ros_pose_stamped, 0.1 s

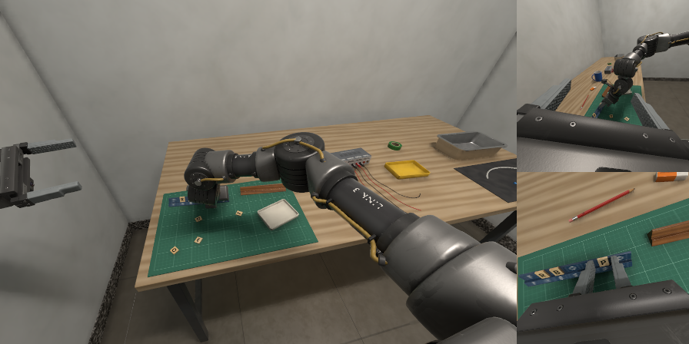R 699 -35 29, 64 -12 -76, -19 -98 -1, 30. L 591 247 312, 24 -97 -7, -92 -20 -35, 110. Camera 132 -25 569, 75 -24 -62, -30 -95 0
right_pose: {position: {x: 0.6992, y: -0.0353, z: 0.0285}, orientation: {x: 0.933, y: -0.091, z: 0.348, w: 0.030}}
right_gripper: {position: 0.0298}
left_pose: {position: {x: 0.5906, y: 0.2473, z: 0.3121}, orientation: {x: 0.487, y: -0.545, z: 0.603, w: 0.319}}
left_gripper: {position: 0.1100}

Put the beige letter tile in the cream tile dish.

right_pose: {position: {x: 0.6990, y: -0.0361, z: 0.0283}, orientation: {x: 0.933, y: -0.091, z: 0.348, w: 0.030}}
right_gripper: {position: 0.0128}
